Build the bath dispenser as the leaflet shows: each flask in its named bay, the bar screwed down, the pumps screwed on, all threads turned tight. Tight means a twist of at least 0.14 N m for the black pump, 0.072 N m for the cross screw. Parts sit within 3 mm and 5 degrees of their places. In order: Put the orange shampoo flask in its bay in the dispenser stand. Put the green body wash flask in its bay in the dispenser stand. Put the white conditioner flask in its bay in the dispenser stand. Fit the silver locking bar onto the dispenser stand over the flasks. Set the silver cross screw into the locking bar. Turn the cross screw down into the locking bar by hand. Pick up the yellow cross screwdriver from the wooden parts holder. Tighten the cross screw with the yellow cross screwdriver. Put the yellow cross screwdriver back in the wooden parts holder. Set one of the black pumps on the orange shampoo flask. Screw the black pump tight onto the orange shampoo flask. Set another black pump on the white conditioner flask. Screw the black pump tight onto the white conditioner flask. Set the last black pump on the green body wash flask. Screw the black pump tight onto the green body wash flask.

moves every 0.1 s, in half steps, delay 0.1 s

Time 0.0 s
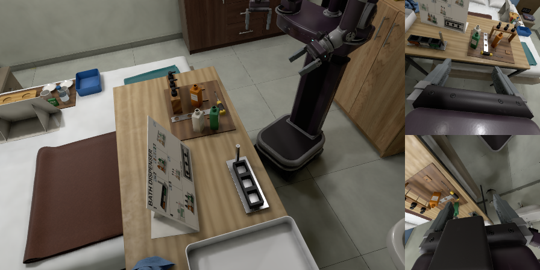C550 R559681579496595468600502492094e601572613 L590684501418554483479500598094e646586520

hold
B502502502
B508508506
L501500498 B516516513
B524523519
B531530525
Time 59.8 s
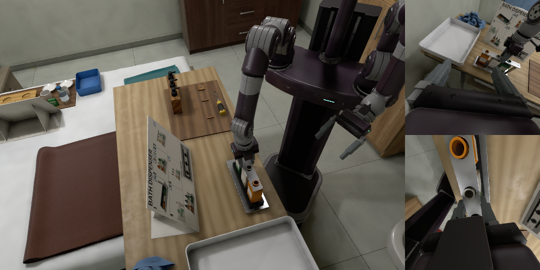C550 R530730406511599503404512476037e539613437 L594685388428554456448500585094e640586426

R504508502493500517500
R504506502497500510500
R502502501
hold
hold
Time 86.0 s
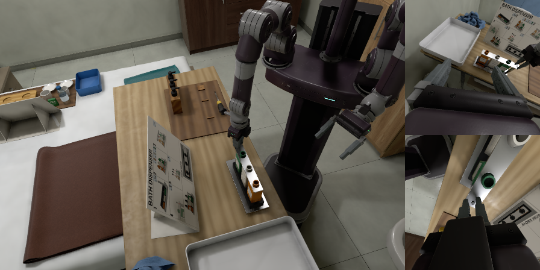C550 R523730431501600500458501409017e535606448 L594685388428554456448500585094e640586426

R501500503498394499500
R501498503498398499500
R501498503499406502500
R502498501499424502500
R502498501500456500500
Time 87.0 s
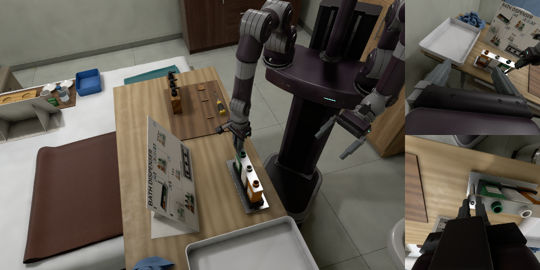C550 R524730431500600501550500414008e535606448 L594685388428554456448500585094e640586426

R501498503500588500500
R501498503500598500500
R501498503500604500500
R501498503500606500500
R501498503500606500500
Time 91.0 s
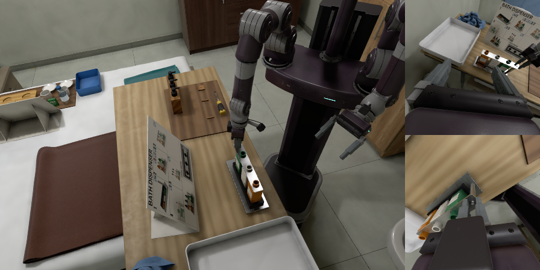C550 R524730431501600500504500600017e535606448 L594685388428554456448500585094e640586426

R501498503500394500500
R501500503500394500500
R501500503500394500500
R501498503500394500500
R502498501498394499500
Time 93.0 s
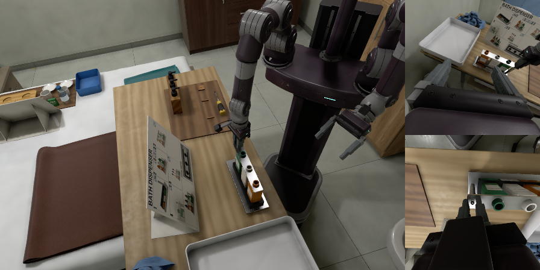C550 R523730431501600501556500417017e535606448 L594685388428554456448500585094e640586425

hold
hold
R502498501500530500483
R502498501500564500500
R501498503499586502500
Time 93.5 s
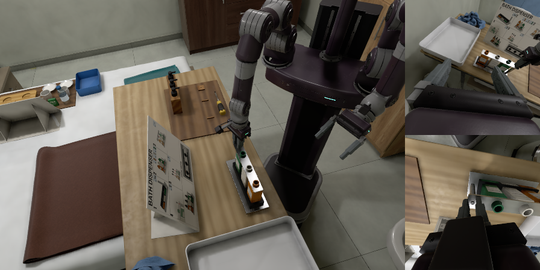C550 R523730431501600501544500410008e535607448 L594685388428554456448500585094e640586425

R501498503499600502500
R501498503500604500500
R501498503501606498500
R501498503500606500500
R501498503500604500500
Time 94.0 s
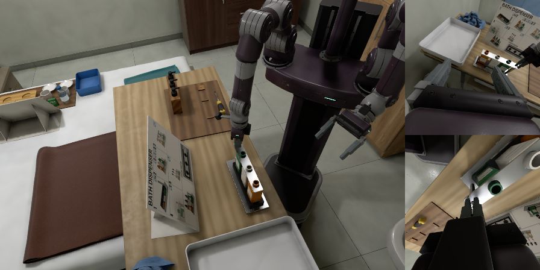C550 R523730431501600500446500416008e535606448 L594685388428554456448500585094e640586425

R501498503500606500500
R501498503501606498500
R501498503501606498500
R501498503502606501500
R501498503502606501500
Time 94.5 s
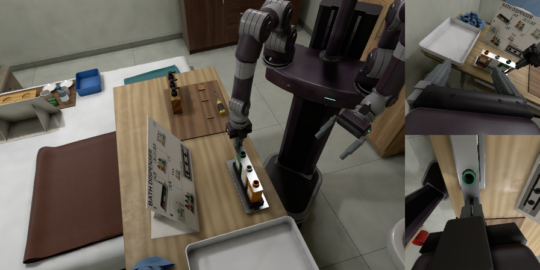C550 R523730431500600500400500498008e535606448 L594685388428554456448500585094e640586425

R501498503500606500500
R501498503498606499500
R501498503501606498500
R501498503501604498500
R501498503500606500500
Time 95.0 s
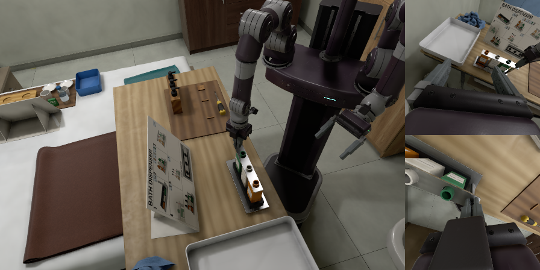C550 R523730431501600500435501576008e534606448 L594685388428554456448500585094e640586425

R501498503500606500500
R501498503500606500500
R502498501500604500500
R502498501500604500500
R502498501500608500500
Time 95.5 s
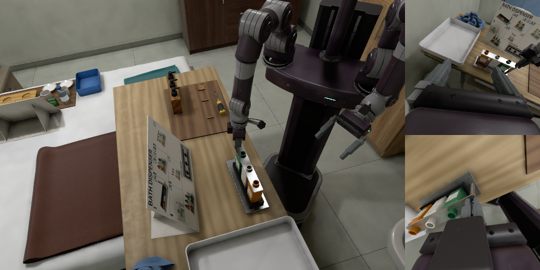C550 R523730431500600500526500596007e534606448 L594685388428554456448500585094e640586425

R502498501500606500500
R502498501500604500500
R502498501500606500500
R502498501500606500500
R502498501500604500500
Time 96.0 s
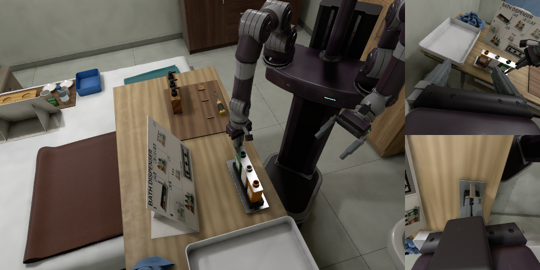C550 R523730431500600500595500531007e534606447 L594685388428554456448500585094e640586425

R502498501500592500500
R502496501500570500510
R502496501500514500500
R502498501500456500500
R501500503500418500500
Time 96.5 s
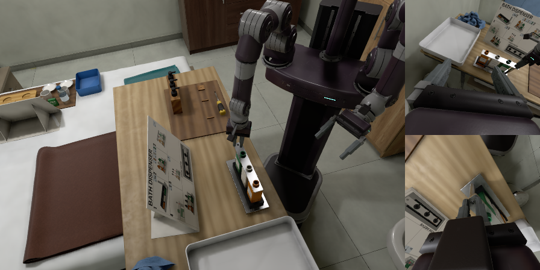C550 R523730431501600500599500489017e535606447 L594685388428554456448500585094e640586425

R501498503500400500500
R501498503498394499500
R502498501498396499500
R502498501500396500500
R501498503499394502500
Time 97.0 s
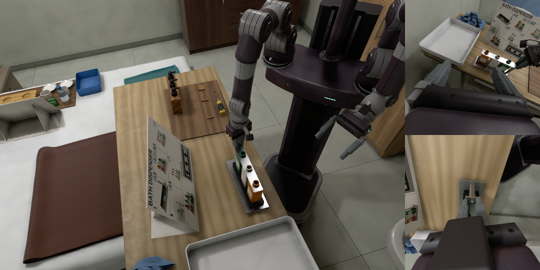C550 R523730431501600500574499568017e535606448 L594685388428554456448500585094e640586425

R501498503498394499500
R501498503500394500500
R502498501500394500500
R502498501500394500500
R501500503500394500500
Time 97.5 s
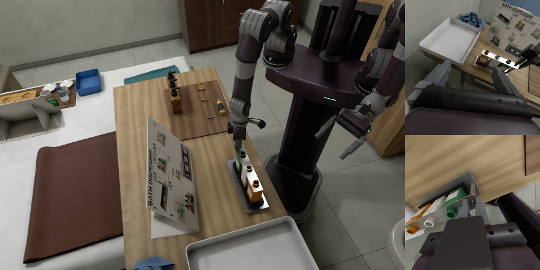C550 R524730431501600500475500597018e535606448 L594685388428554456448500585094e640586425

R501500503498394499500
R501498503498396499500
R501498503499396502500
R502498501499396502500
R500498500500394500500
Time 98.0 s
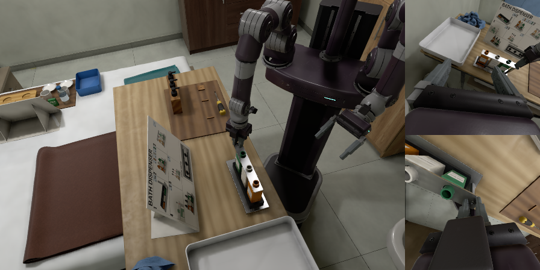C550 R524730431501600500406501534017e535606448 L594685388428554456448500585094e640586425

R502498501500394500500
R501498503500396500500
R501498503500392500500
R501498503500394500500
R501498503497394501500
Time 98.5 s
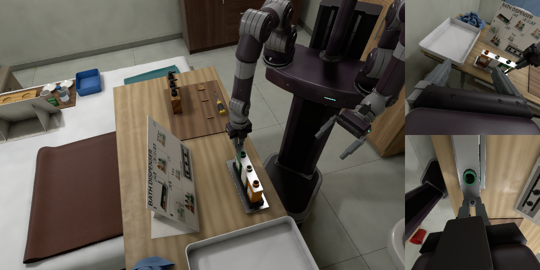C550 R523730431501600500420501440017e535607449 L594685388428554456448500585094e640586425

R502498501497394501500
R501500503500394500500
R501500503500394500500
R501498503500392500500
R502498501499396502500
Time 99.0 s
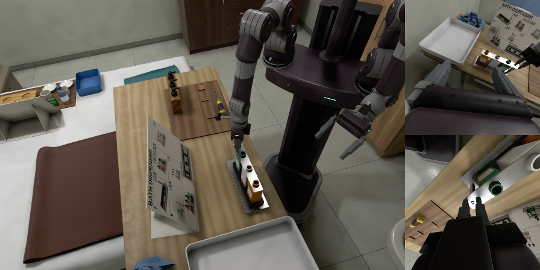C550 R523730431501600500496500400018e535607449 L594685388428554456448500585094e640586425

R502498501497408501500
R502498501498424499500
R501498503500456500500
hold
hold
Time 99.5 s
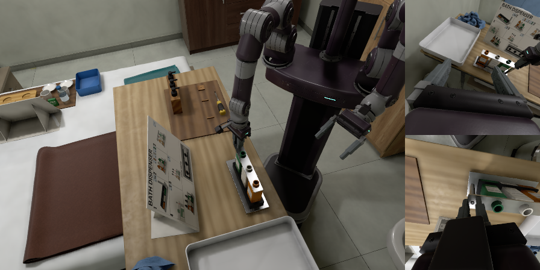C550 R523730431501600500557500418017e535607449 L594685388428554456448500585094e640586425

R502498501500530500483
R502498501500564500500
R501498503500588500500
R501498503500600500500
R501498503500604500500
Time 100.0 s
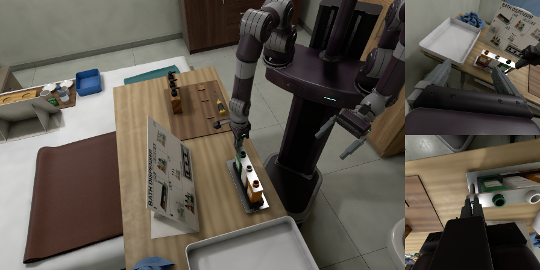C550 R523730431501600500511500401008e535607449 L594685388428554456448500585094e640586425

R501498503500608500500
R501498503500606500500
R501498503501606498500
R501498503501606498500
R501498503503606499500
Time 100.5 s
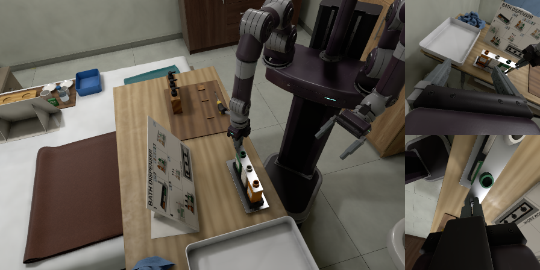C550 R523730431501600499423501436008e535607449 L594685388428554456448500585094e640586425

R501498503502606501500
R501498503500606500500
R501498503500606500500
R501498503501608498500
R501498503500606500500
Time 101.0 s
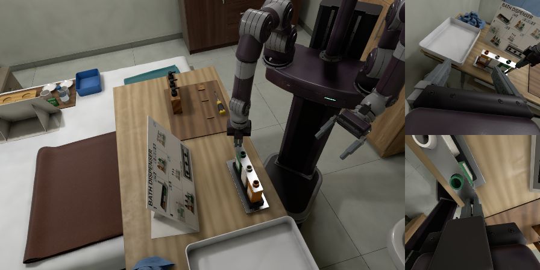C550 R523730431501600500408501539008e535606449 L594685388428554456448500585094e640586425

R501498503500606500500
R501498503500606500500
R501498503500608500500
R501498503500608500500
R502498501501606498500
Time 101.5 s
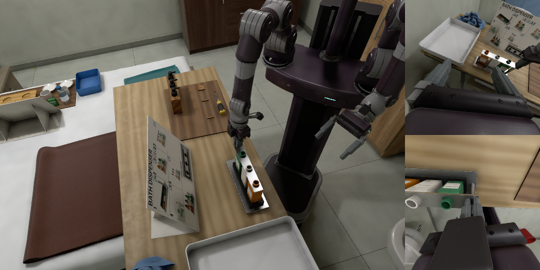C550 R523730431500600500472500596008e535606448 L594685388428554456448500585094e640586425

R501498503500606500500
R499498502500606500500
R501498503500594500500
R501498503500578500500
R502498501500546500500
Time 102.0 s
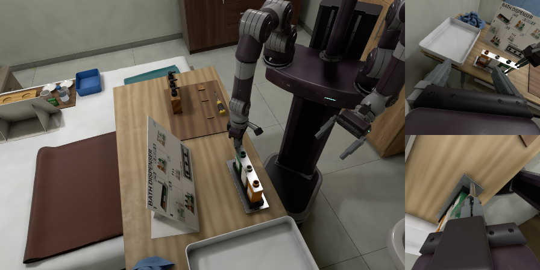C550 R523730431501600500559500581008e535606448 L594685388428554456448500585094e640586425

hold
hold
hold
R502498501500500500514
hold
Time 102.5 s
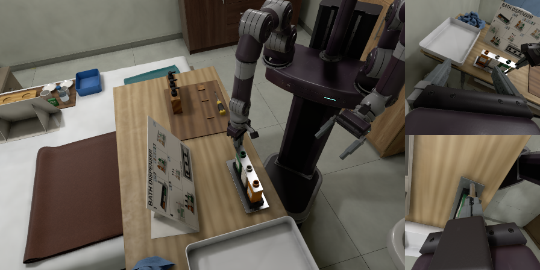C550 R523730431501600500569499572021e535606448 L594685388428554456448500585094e640586425

hold
R501498503
R501492503
R501482503
R501470507501496498500
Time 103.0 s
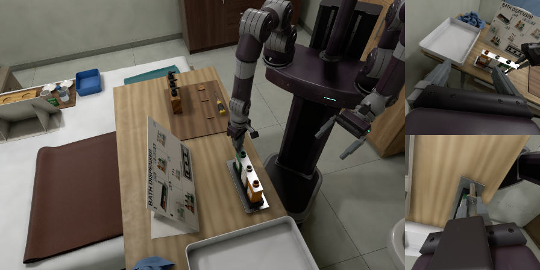C550 R523728431501600500569499572022e535605449 L594685388428554456448500585094e640586425

R500456516503486495500
R498458533506470489500
R498474558511450481500
R495490572514438474500
R492496578515434472500
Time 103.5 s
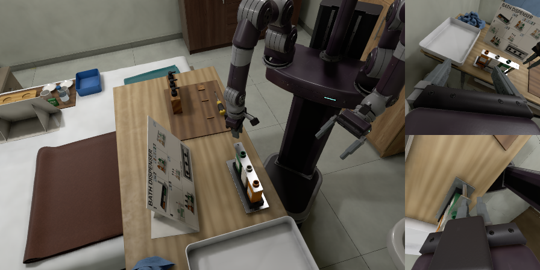C550 R523721442513599509541487590022e532599456 L594685388428554456448500585094e640586425

R493496580517432473534
R494496581517430473500
R493496580517432473500
R491496579517432473500
R490496581517432473500
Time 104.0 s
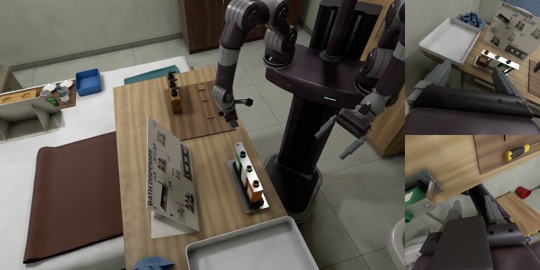C550 R520720464524590537469471591056e525603459 L594685388428554456448500585094e640586425

R488496580515430472500
R486496579515432472500
R486496579517432473500
R486498579516430475500
R485500576516430475500
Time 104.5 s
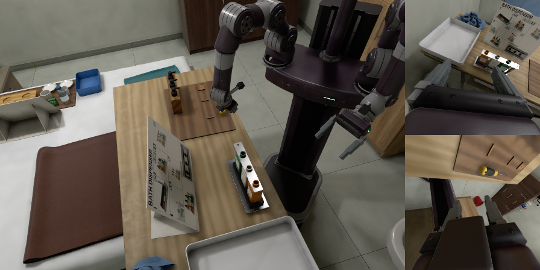C550 R516719485515578561416477550056e521607460 L593685388428554456448500585094e640586425

R485508578517430473500
R485520578517430473500
R487538570513436475500
R489560562512442479500
R491578550510452482500
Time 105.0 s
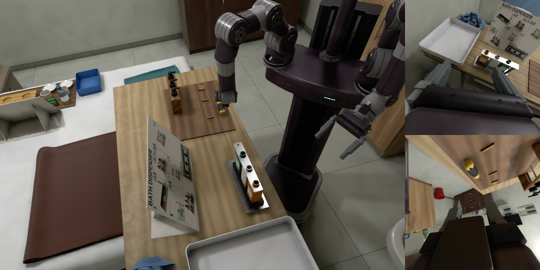C550 R512730504493568573400496493056e516619460 L594685389428554456448500585094e640586425

R495588534506468489500
R499586522503482495500
R502580517
R500564516
R499540518
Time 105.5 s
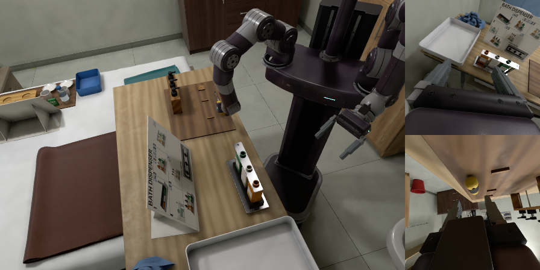C550 R511749509487567574402501482056e511642461 L593685388428554456448500585094e640586425

R499518515
hold
hold
R503498499
hold
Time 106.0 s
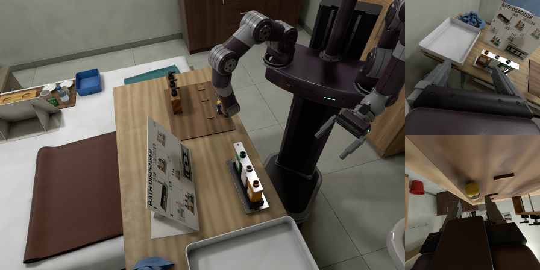C550 R511751511487567573402500482056e510644463 L594685388428554456448500585094e640586425

hold
hold
R499506506 Le506502515
R497512514
R495520522
R492526527
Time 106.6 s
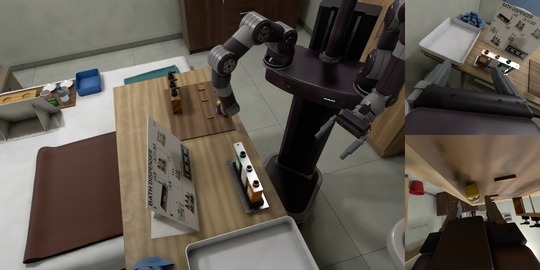C550 R510755514487567573402500482056e509647466 L594684389428554456448500585094e641586427

R493528526
R493522521
R496514516
R500506509
R503502504
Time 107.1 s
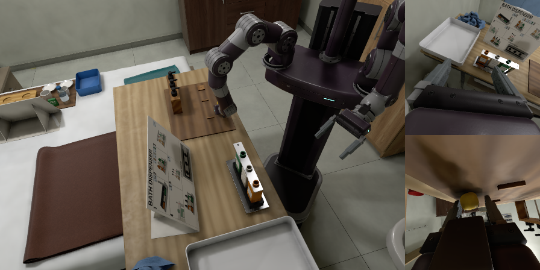C550 R508760519487567573402500482056e506653471 L593685389428554456448500585094e641586427

hold
hold
R502498501500498500460
R502498501500498500460
R502498501500500500460
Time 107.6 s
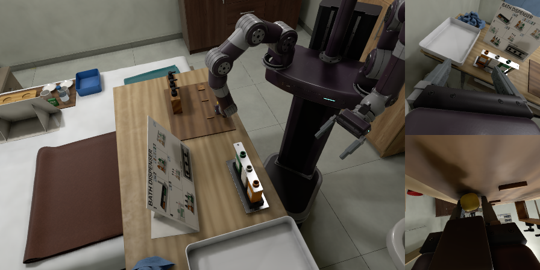C550 R508760519486567573402500481033e507653472 L593685389428554456448500585094e640586427

hold
hold
hold
R503488499
R501476498
R498458495497500501500
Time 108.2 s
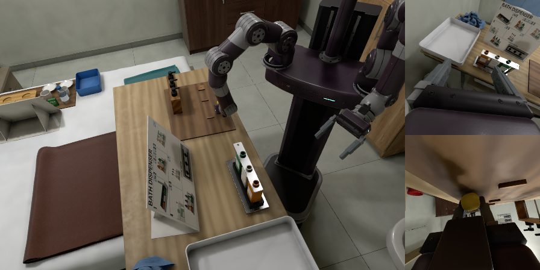C550 R508757519486567573402500481033e507650471 L593685389428554456448500585094e640586427

R493444485492500502500
R480446462480498503500
R471458441470498502500
R467466427465498501500
R465466422463496500500
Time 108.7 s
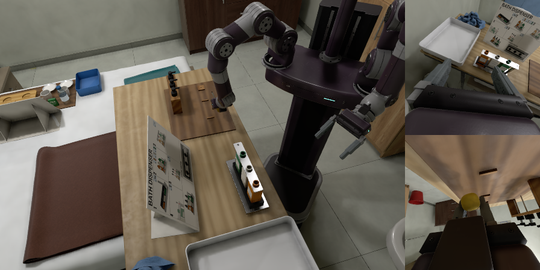C550 R502745507484580557402494480033e509630472 L594685389428554456448500585094e640586427

R466466416462494499500
R470464413462494498500
R472462409461492497500
R477460410462490495500
R482458408463490493500
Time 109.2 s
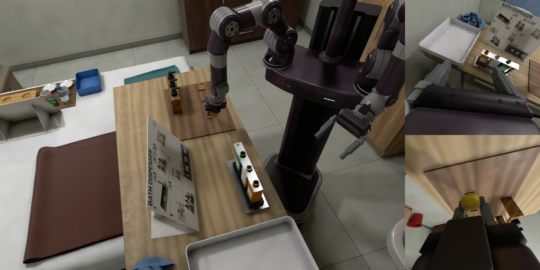C550 R494735481483596522404489476033e514612473 L594685389428554456448500585094e640586427

R485456410464490494500
R490460422469490494500
R496464436474490493500
R498466442477492492500
R498466449481494494500
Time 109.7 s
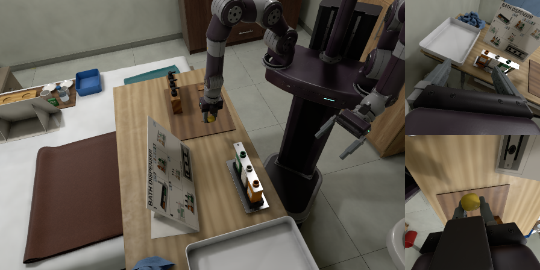C550 R492725462489599497405488471033e514601472 L594685389428554456448500585094e640586427

R503472461483494493500
R508476468488494493500
R509476471489494492500e508484502 Le499500497
R506472469488492493500e519488508
R515462465486490492500
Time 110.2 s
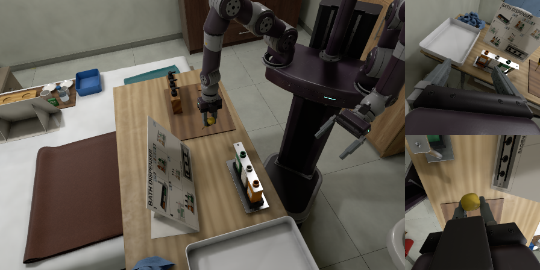C550 R493720454494599485406489467033e515596472 L593685388428554456448500585094e640587427

R521440445479486488500
R528430433474482486500
R533424431472478485500
R541422438473476483500
R548422446474476481500
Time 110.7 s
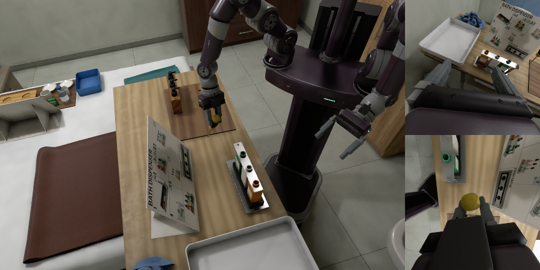C550 R500702438510593465412492453033e524587475 L593685388428554456448500585094e641586427

R555426457477474480500
R561430467479472480500
R565438476482470479500
R568448487486470479500
R564466496489472483500
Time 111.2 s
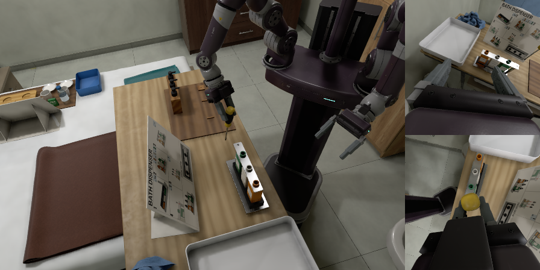C550 R517685430537582457425498433033e531582477 L594685388428554456448500585094e641586427

R549492502492480486500
R532510504496486491500
R515516501498494495500
R504512500
hold
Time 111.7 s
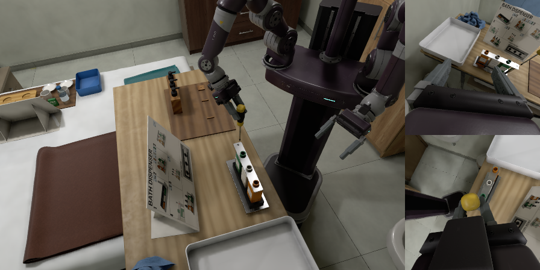C550 R524687430547578458433501426033e529584475 L593685388428554456448500585094e641586427

hold
hold
hold
R499502502
R496508500
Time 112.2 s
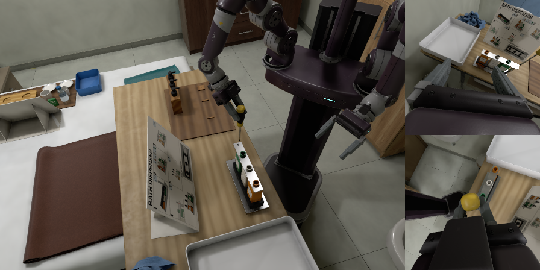C550 R523688430547578458433501426033e528584474 L594685388428554456448500585094e641586427

R494512499
R496512500
R500510500
R502506501
R502502501
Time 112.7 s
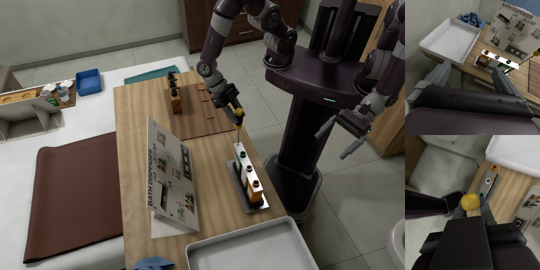C550 R522691430547578458433501426033e526587473 L593685388428554456448500585094e641586427

hold
hold
R502500501
R502502501
R502506501
R502508501
